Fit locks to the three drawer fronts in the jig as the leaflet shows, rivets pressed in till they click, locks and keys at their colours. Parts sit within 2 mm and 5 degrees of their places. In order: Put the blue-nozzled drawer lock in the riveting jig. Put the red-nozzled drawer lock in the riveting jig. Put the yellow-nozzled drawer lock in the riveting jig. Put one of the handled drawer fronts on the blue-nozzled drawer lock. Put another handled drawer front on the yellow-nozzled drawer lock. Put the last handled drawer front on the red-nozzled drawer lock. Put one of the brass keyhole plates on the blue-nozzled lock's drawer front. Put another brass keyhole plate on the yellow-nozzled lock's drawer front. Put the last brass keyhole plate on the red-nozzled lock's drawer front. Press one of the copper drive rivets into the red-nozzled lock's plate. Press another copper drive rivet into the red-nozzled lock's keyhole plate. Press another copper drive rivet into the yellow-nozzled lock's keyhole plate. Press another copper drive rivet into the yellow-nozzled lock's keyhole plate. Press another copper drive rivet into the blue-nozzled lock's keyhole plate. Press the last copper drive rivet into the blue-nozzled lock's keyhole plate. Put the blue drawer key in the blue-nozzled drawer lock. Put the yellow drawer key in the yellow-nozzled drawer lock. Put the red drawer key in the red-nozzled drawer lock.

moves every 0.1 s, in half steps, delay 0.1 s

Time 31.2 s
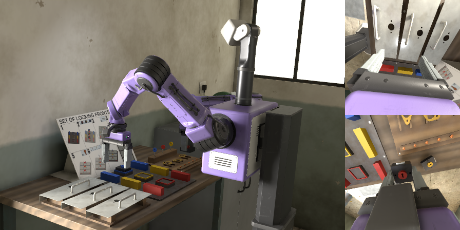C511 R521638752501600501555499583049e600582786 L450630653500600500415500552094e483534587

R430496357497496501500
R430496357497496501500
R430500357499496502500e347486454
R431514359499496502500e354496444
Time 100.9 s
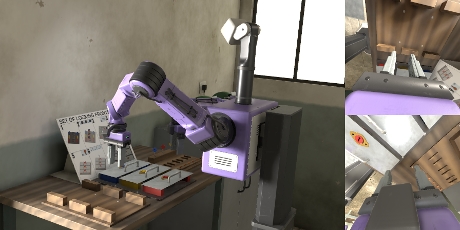C511 R510639746500600500456500590064e584587786 L450630653500600500415500552035e480538583

R528598585502422501500
R517602551502432501500e533536496
R510590525502448501500
R503566508502468501500
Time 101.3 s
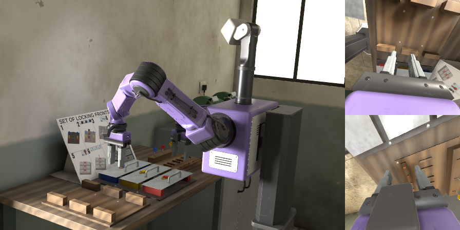C511 R515653761500600500422500563064e595592786 L450630653500600500415500552035e480538583

R499544502
R500526500
R500516500
hold
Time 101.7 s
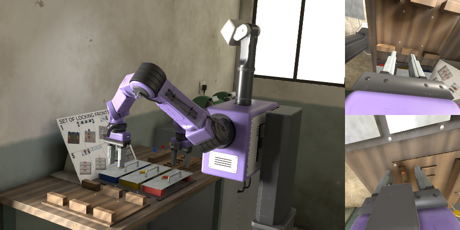C511 R515662762500600500414500551064e595595785 L450630653500600500415500552035e480539583

R500504500
hold
hold
hold
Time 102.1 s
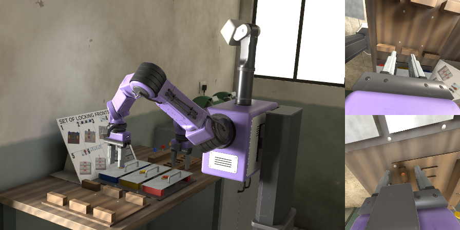C511 R515663762500600500414500551064e595595785 L450630653500600500415500552035e480539583

R500500500500500500460
R500500500500500500460
R500500500500500500460
R500500500500500500475
hold
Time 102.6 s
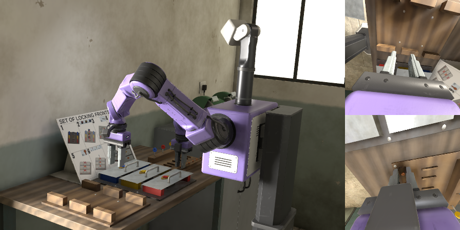C511 R515663762500600500414500551013e595595785 L450630653500600500415500552035e480539583

hold
R499488497
R498464495
R492442471
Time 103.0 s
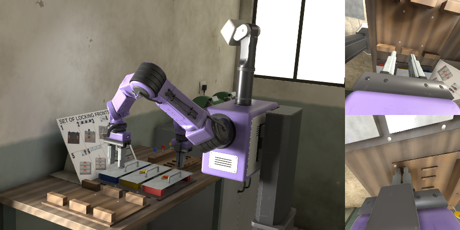C511 R515662762500600500414500551008e595595785 L450630653500600500415500552035e480539583

R479430434e457488501
R466434397e429496499
R457446374e403500493
R454456362e385498484
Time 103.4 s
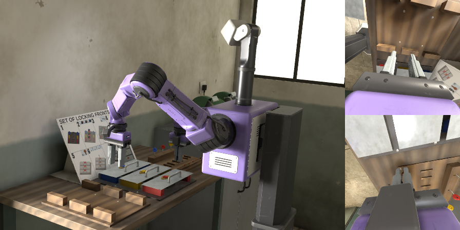C511 R512651751499600500414499551008e590593786 L450630653500600500415500552035e480539583

R454464357e376494475
R453466355e374488467
R453468355e374482458
R452476356e373482445
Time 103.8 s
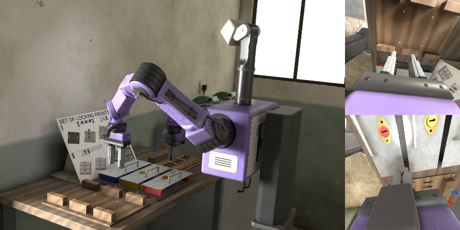C511 R504645728500600501414500551008e570592783 L450630653500600500415500552035e480539583

R454490357e379490434
R460512376e396502431
R471536408e429522445
R483546445
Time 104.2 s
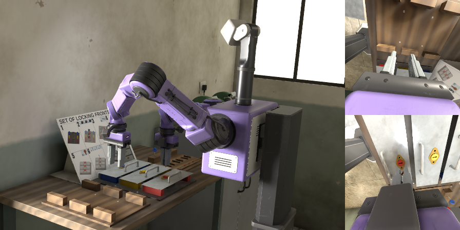C511 R496644706500600501414500551008e550590772 L450630653500600500415500552035e480539583

R491544473497500501500
R497532492
R498520499
R500512500
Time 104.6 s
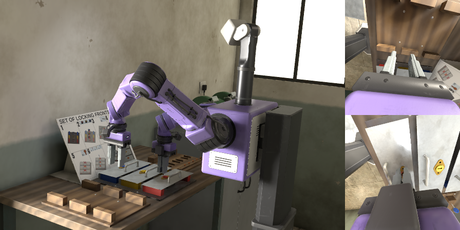C511 R495651701500600500414500551008e545594768 L450630653500600500415500552035e480539583

hold
hold
hold
hold
hold
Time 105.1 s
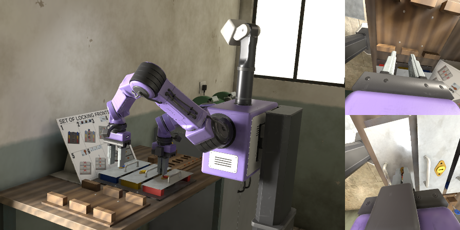C511 R495652701500600500414500551008e545595768 L450630653500600500415500552035e480539583

R500502500
R500506500
R500510500
R502512501
R502514501
R500514500
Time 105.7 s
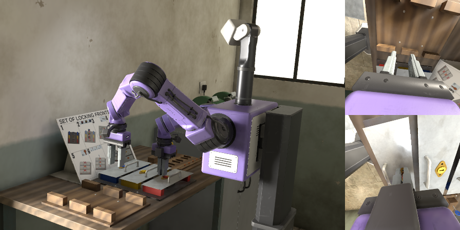C511 R495653701500600500414500551008e545596768 L450630653500600500415500552035e480539583

R500514500
R500514500e503516499
R500514500
R500512500
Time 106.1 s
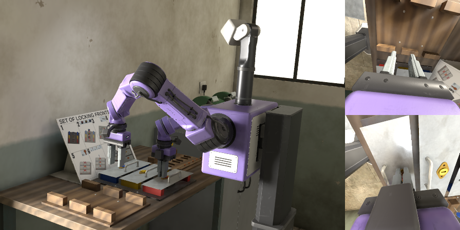C511 R495656701500600500414500551008e545597768 L450630653500600500415500552035e480539583

hold
hold
hold
hold
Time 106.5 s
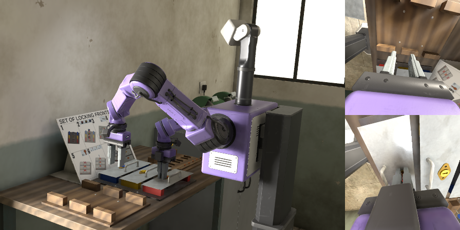C511 R495657701500600500414500551008e545599767 L450630653500600500415500552035e480539583

R500506500
R498512499
R498518499
R498522499
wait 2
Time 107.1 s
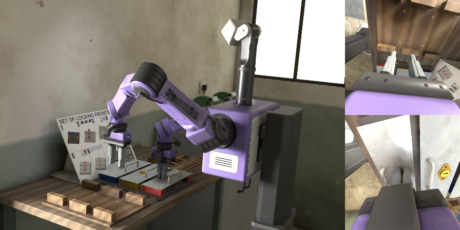C511 R495657701500600500414500551008e545599767 L451629653500600500415500552035e480539583

R500512500
R500504500
R500502500
R498500499
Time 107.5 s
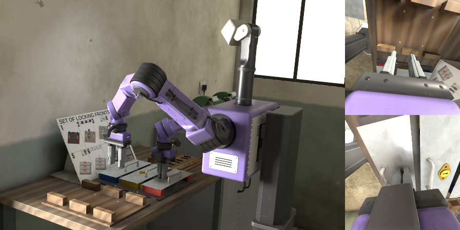C511 R495657701500600500414500551008e545598767 L450630653500600500415500552035e480539583

hold
hold
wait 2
R500500500500500500514
hold
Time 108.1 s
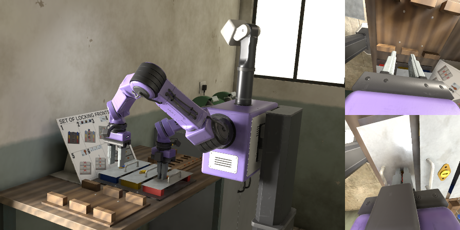C511 R494657701500600500414500551008e545598767 L450630653500600500415500552035e480539583

hold
hold
R501496503
R504478511e507492508
R509456527e519480520
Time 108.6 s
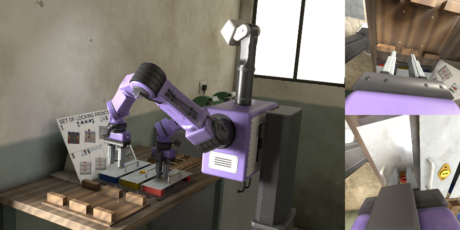C511 R494657701500600500414500551022e545598767 L450630653500600500415500552035e480539583

R526446566e551472545
R541448607e586468565
R553458637e618478573
R558468651e634484568
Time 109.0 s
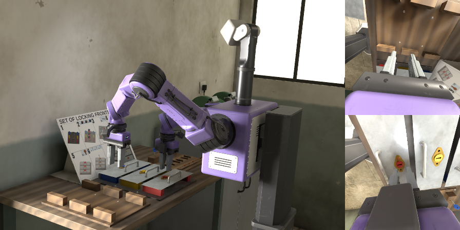C511 R499649712500600500414500551022e552594773 L450630653500600500415500552035e480539583

R560474654e643482559
R562478655e644484543
R561478657e639480530
R561480657e638484518
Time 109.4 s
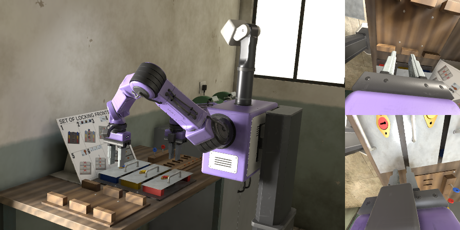C511 R508644737499600500414500551022e575592784 L450630653500600500415500552035e480539583

R561486657e630486508
R559498653
R552540635
R543580608
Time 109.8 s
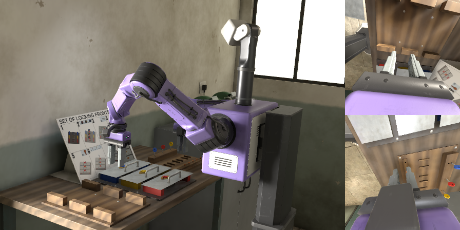C511 R518643763499600500414500551022e597589786 L450630653500600500415500552035e480539583

R528600570
R515594538
R506572514
R501548503
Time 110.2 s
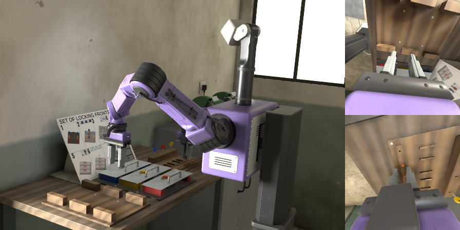C511 R522657774500600500414500551022e605590785 L450630653500600500415500552035e480539583

R501528498
R500516500
R500510500
hold
